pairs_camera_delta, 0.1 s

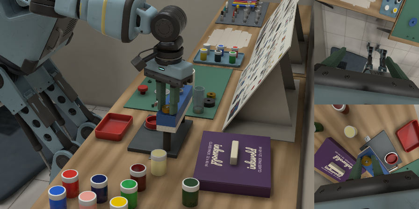R 25 5 1263, -1 90 45, -76 -29 58, 27. L 18 -561 1900, -1 89 45, -26 43 -86, 110. Camera 703, 1 -89 -45

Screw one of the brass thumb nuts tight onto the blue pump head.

R: position x=-1 y=+0 z=+1 rotation rx=-0.1 ry=+24.6 rz=+12.3 grip=-6 | L: position x=+0 y=+0 z=+0 rotation rx=+0.0 ry=-0.1 rz=-0.1
